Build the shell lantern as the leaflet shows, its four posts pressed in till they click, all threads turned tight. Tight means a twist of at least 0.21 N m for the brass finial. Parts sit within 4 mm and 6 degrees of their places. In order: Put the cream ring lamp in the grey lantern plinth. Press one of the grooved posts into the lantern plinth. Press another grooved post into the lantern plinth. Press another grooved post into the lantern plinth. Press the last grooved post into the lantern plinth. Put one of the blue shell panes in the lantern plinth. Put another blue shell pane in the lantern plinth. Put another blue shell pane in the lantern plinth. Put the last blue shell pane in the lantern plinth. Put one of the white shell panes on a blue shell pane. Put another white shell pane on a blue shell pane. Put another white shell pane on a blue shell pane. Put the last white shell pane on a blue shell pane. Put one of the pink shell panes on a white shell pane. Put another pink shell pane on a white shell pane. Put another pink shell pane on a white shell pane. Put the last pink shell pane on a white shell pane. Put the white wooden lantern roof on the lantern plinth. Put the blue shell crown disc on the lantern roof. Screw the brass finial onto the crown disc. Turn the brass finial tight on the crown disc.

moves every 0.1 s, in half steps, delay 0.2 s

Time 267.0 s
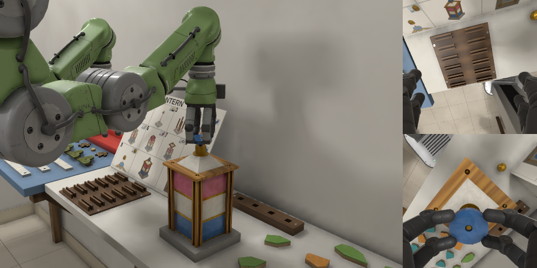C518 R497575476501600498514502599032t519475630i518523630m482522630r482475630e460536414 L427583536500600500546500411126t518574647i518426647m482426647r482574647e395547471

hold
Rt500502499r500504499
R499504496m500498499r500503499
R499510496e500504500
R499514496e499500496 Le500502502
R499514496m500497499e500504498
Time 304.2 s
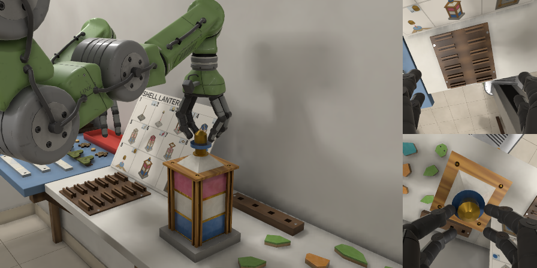C518 R498570481500600500402500521038t519473647i518527647m482527647r482473647e460524415 L427583536500600500546500411126t518574647i518426647m482426647r482574647e395547471

R485500490500392500500e493502493
R486498488500394500500e493504491
R486498486500392502500e493510491
R488496485500392502500e495508491
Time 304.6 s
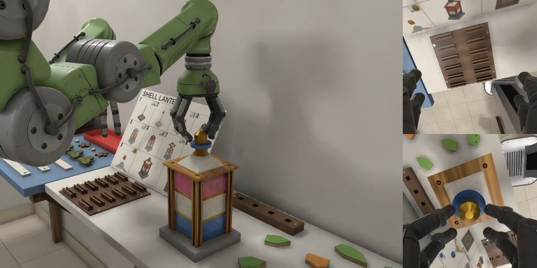C518 R494570480500600500422500438038t519473647i518527647m482527647r482473647e458525413 L427583536500600500546500411126t518574647i518426647m482426647r482574647e395547471

R492500483500392500500e494506489
R495498480500392500500e494506489
R497498480500392500500e496506488
R501500480500392500500e499508490
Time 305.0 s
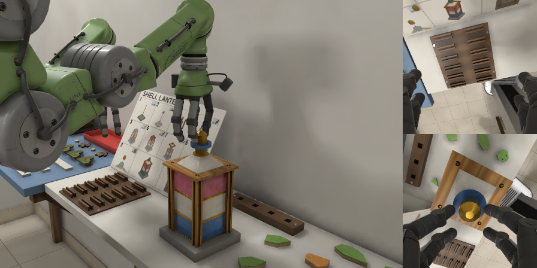C518 R492570477500600500489500401038t519473647i518527647m482527647r482473647e457526411 L427583536500600500546500411126t518574647i518426647m482426647r482574647e395547471

R506498481500392500500e501504492
R506500483500404500500e503504494
R507498489500426500500e503498495
R505500491500452500500
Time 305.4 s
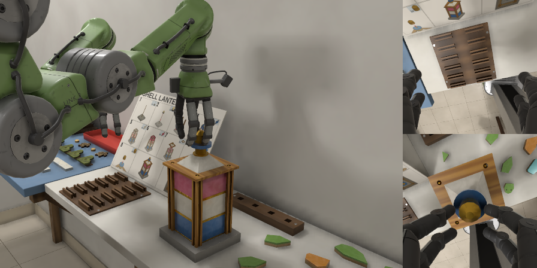C518 R493570474500600500560500420038t519473647i518527647m482527647r482473647e456527409 L427583536500600500546500411126t518574647i518426647m482426647r482574647e395547471

R501498496500478500500
hold
hold
hold
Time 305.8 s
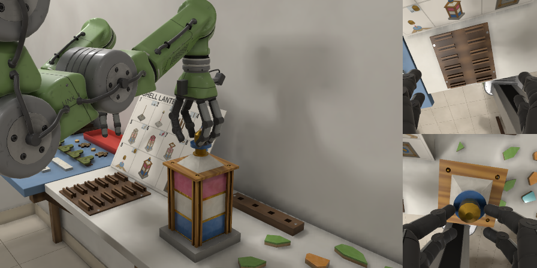C518 R494570473500600500576500435038t519473647i518527647m482527647r482473647e457527408 L427583536500600500546500411126t518574647i518426647m482426647r482574647e395547471

Rt500506500i500495500m500495500r500506500
hold
Rt500506500i500495500m500495500r500506500
Rt500505500i500494500m500495500r500506500
Ri500495500m500495500
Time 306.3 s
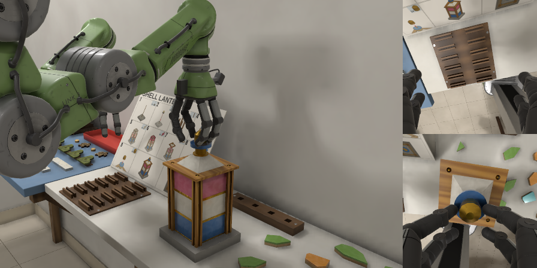C518 R494570473500600500576500435028t519479647i518523647m482522647r482478647e457527408 L427583536500600500546500411126t518574647i518426647m482426647r482574647e395547471

Rt500507497i500489496m500490496r500510496
Rt500520491i500472487m500474488r500526487
Rt500527485i500462478m500466480r500534479
R497498496500512500500t500524488i500467483m500478488r500522488
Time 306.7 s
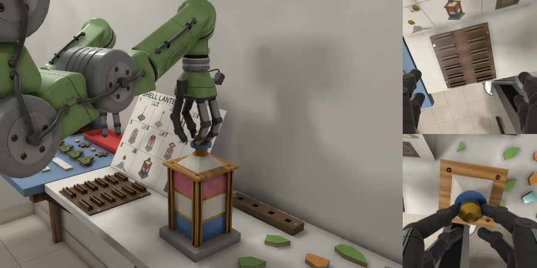C518 R494570473500600500576500435024t519481647i518521647m482514645r482487645e457527408 L427583536500600500546500411126t518574647i518426647m482426647r482574647e395547471

R496496499500532500500t500523490i500468485m500484492r500516492
R494496503500560500500t500521492i500470487m500486494r500514494
R493496507502586498500t499520492i500471487m500487494r500513494
R493496509502602498500t499519493i500473489m500488495r500512495
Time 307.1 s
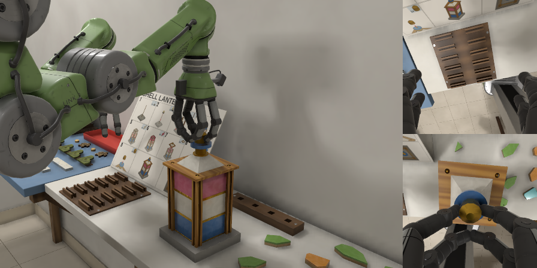C518 R493571474499600499559500419022t519482646i518520646m482506641r482495641e457528409 L427583536500600500546500411126t518574647i518426647m482426647r482574647e395547471

R493498511500606500500t500516494i500477491m500492497r500508497e504504514
R498498512500608500500t500514495i500481493m500495498r500505498e504490514
R500498512500608500500t500511496i500485495m500499500r500501500e506494513
R502498512500608500500t500509497i500488496m500502501r500498501e506500515
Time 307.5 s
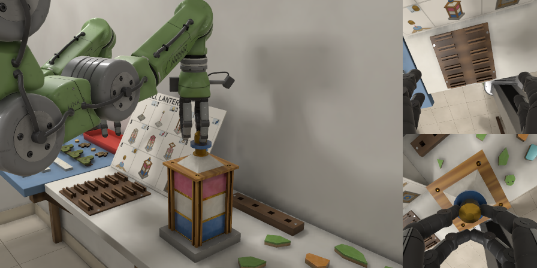C518 R493570477500600500497500400022t518482647i518520646m482506642r482495642e457530412 L427583536500600500546500411126t518574647i518426647m482426647r482574647e395547471

R505498509500608500500t500508497i500491497m500504501r500497501e508498515
R507498509500606500500t500507498i500492497m500504501r500496501e508498513
R509498507500608500500t500506498i500493498m500504501r500496501e510498513
R511498505500608500500t500508497i500490497m500501500r500499500e510498511
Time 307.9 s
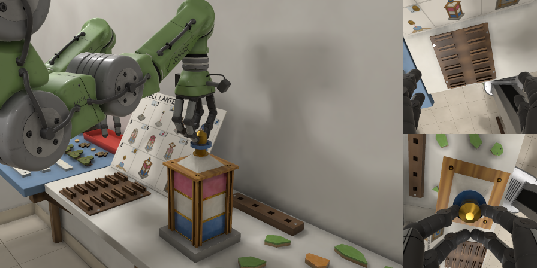C518 R494570480500600500421500439024t518481647i518520647m482510644r482492643e459529414 L427583536500600500546500411126t518574647i518426647m482426647r482574647e395547471

R512498500500608500500t500510497i500487496m500496499r500503499e511500509
R512498498500608500500t500513495i500484494m500493497r500507497e511500507
R514498496500608500500t500514495i500483494m500492497r500508497e508500503
R513498492502608500500t500513495i499485494m500496498r500504498e508504501 Le500498502
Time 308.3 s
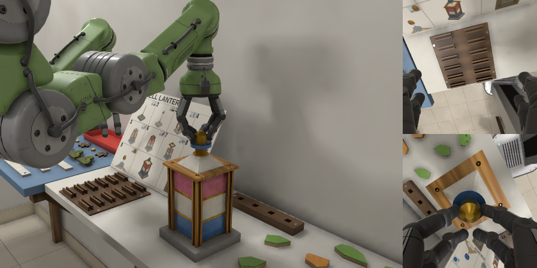C518 R497570481500600500400500502023t518481647i518520647m482509644r482492643e461529416 L427583536500600500546500411126t518574647i518426647m482426647r482574647e395547471

R511498490502608500500t500512496i499486495m500499499r500501499e507502495
R508498487500608500500t500511496i499488496m500500501r500500501e505496495
R506498485500606500500t500510496i499488496m500501500e503496495
R504498485500608500500i499488496e503502494
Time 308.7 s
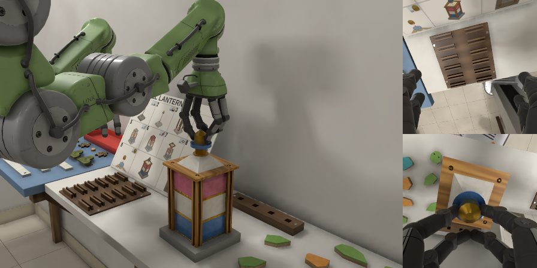C518 R500571479500600500438500579023t518481647i518520646m482508643r482493642e462529415 L427583536500600500546500411126t518574647i518426647m482426647r482574647e395547471

R502498484500608500500t500510497i499489497r500499500e501502492
R500498482500608500500i499489497r500500499e498500488
R496498482502608500500t500512496i499488496m500498500r500502499e496500486
R494498483502608500500i499487496e494502487
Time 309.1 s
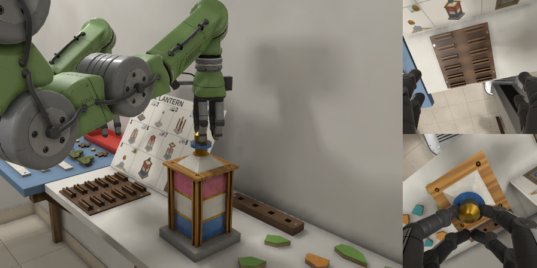C518 R501571476500600499512501599023t518480647i518519647m482508643r482493643e462530413 L427583536500600500546500411126t518574647i518426647m482426647r482574647e395547471

R492498483500608500500i499488496m500499500r500501500e494502489
R488498485500608500500t501510497i499489496r500499500e493504491
R486498488500608500500t501509497i499490496m500501500r500498500e493510493
R487498492500596500500i499491497m500502501r500498501
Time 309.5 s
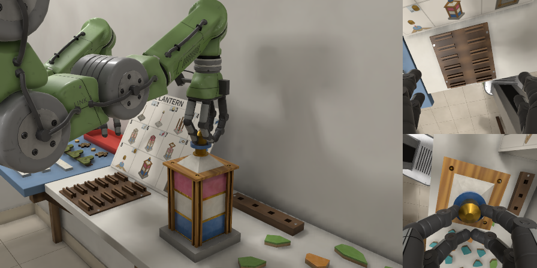C518 R500571473500600500572500570023t518481647i518520647m482508643r482493643e460530410 L427583536500600500546500411126t518574647i518426647m482426647r482574647e395547471

R489498493500576500500t500508498i499491497m500503501r500498501
R491498495500548500500t500509497i499490496m500501500r500500501
R495498497500522500500i499489497r500501500
Ri499490497r500500499
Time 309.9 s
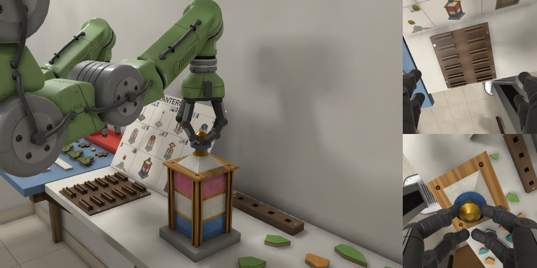C518 R497571472500600500599500511024t519481647i518520647m482510644r482491644e459533410 L427583536500600500546500411126t518574647i518426647m482426647r482574647e395547471

Rt500508498i498490497m500501501r500499500
Rt500507498i498491497
Rt500504499i499495499m500501500
Rt500500499i500499500m500499499r500501500
Rt500499500i500501500m500500499r500500499
Rt500499500i500502500m500502500r500499500
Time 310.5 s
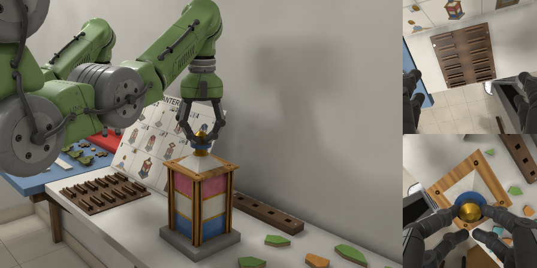C518 R497570472500600499600500509027t519479647i518522647m482510643r482491643e459533410 L427583536500600500546500411126t518574647i518426647m482426647r482574647e395547471

Rt500498500i500502500m500503500r500497500
Rt500497500i500503500m500503501r500496501
Rt500493500i500507500m500511502r500487502
Rt500495499i500504499m500512502r500486502
Rm500511502r500488502
Rm500507501r500493501
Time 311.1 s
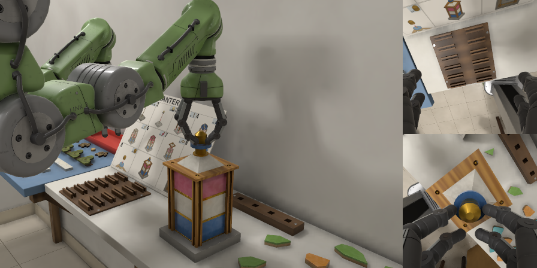C518 R497570472500600499600500509039t519473647i518527647m482521645r482479645e459533410 L427583536500600500546500411126t518574647i518426647m482426647r482574647e395547471

R502500498500488500500m500504501
R504500497500468500500
R508498499500440500500
R510498503502414500500
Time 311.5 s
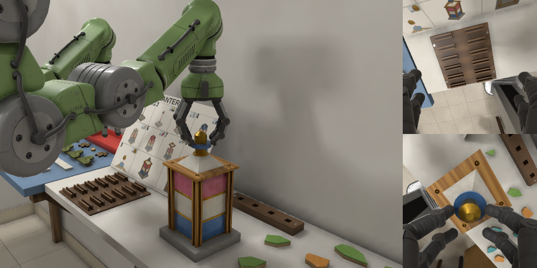C518 R498571472500600499598500519039t519473646i518527646m482526646r482474646e459533410 L427583536500600500546500411126t518574647i518426647m482426647r482574647e395547471

R511498507502398500500e506474503 Le500502502
R511498507500394500500m500501500r500499500
R509498509500392500500
R506500511500392500500
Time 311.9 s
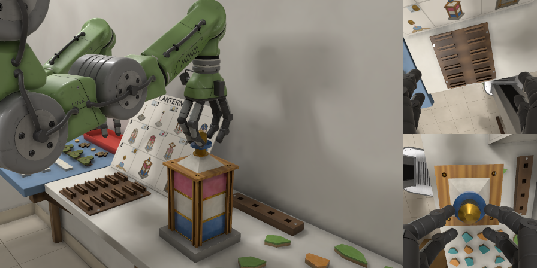C518 R500570474500600500563500577039t519473646i518527646m482526646r482474646e460528411 L427583536500600500546500411126t518574647i518426647m482426647r482574647e395547471

R502498514502394500500
R498498512500394500500
R496498513500392500500e504496512
R493498511500392500500e502504512
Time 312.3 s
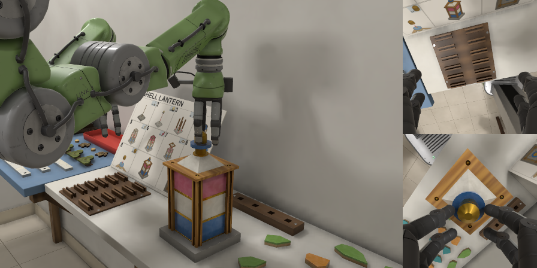C518 R501571477500600500490500600039t519473646i518527646m482527646r482473646e461524413 L427583536500600500546500411126t518574647i518426647m482426647r482574647e395547471

R491498511500394500500e501502510
R489498508500392500500e499498506
R485500506500392500500e496498503
R482498502502392500500e494500501
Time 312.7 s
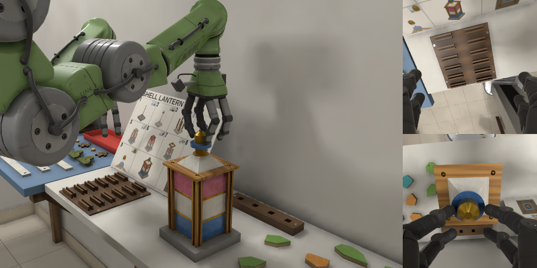C518 R500571480500600500423501563039t519473646i518527646m482527646r482473646e461524415 L427583536500600500546500411126t518574647i518426647m482426647r482574647e395547471

R482498500500392502500e494502501
R483498496500392500500e494502499
R485498494500392500500e494504497
R485500492500394500500e493506493
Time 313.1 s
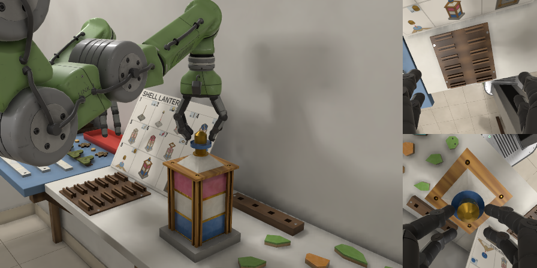C518 R496570481500600500402500480039t519473646i518527646m482527646r482473646e459524415 L427583536500600500546500411126t518574647i518426647m482426647r482574647e395547471

R485500490500394500500e493506493
R486498486500392500500e492504489
R490498483500392500500e494504489
R491500481500392500500e496506488
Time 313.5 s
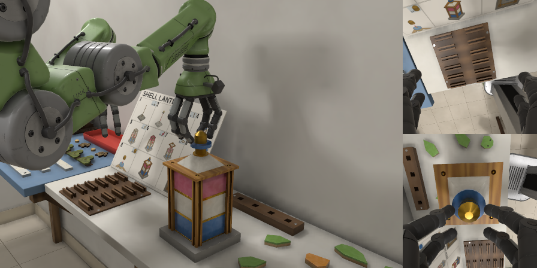C518 R493570479500600500444500417039t519473646i518527646m482527646r482473646e457525413 L427583536500600500546500411126t518574647i518426647m482426647r482574647e395547471

R495498480500392500500e497506490
R500498482500392500500e499506490
R504498481500392500500e501506492
R506500481500392500500e503504492
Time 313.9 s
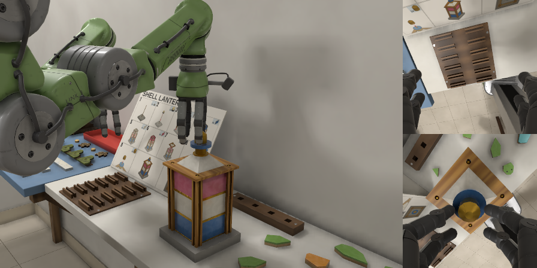C518 R492570476500600500510500400039t519473646i518527646m482527646r482473646e456527410 L427583536500600500546500411126t518574647i518426647m482426647r482574647e395548471

R506500483500404500500e503500494
R505498489500426500500e504498497
R503498492500452500500e504500501
R501498494500478500500e502500502
